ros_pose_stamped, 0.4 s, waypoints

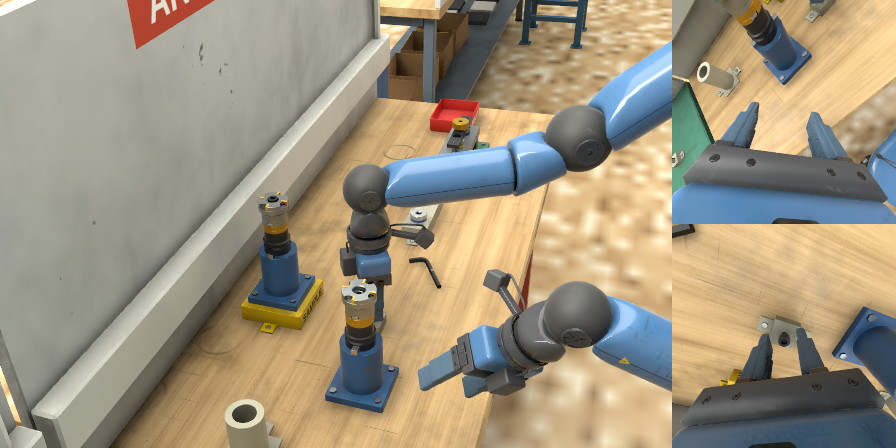R 675 -97 44, 0 0 -100, -30 95 0, 36. L 546 140 110, 63 -24 -74, -76 -41 -51, 68. Camera 563 915 849, 13 -83 -53, -99 -13 -5
right_pose: {position: {x: 0.6748, y: -0.0971, z: 0.0438}, orientation: {x: 0.154, y: -0.988, z: 0.000, w: 0.001}}
right_gripper: {position: 0.0356}
left_pose: {position: {x: 0.5464, y: 0.1396, z: 0.1104}, orientation: {x: -0.765, y: 0.536, z: -0.348, w: 0.087}}
left_gripper: {position: 0.0680}

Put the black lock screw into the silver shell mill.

right_pose: {position: {x: 0.6750, y: -0.0970, z: 0.0439}, orientation: {x: 0.153, y: -0.988, z: 0.000, w: 0.001}}
right_gripper: {position: 0.0000}
left_pose: {position: {x: 0.5466, y: 0.1397, z: 0.1102}, orientation: {x: -0.765, y: 0.536, z: -0.348, w: 0.087}}
